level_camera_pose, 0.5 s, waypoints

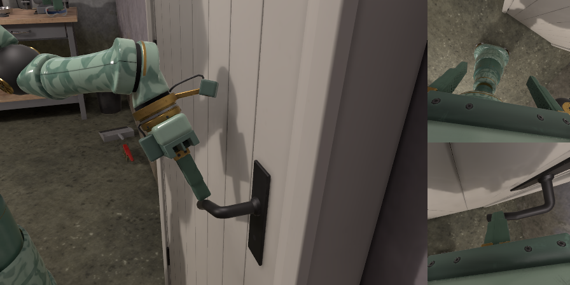R -16 321 459, 47 84 -27, 27 -42 -86, 0. L -403 109 967, 0 100 0, 56 0 -83, 110. Camera 1316, 1 46 89, 100 -1 0
R496580365547584473527458414000 L399527492500600500556500417110

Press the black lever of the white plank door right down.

R498585362546585474527458413010 L400527491500600500556500417110
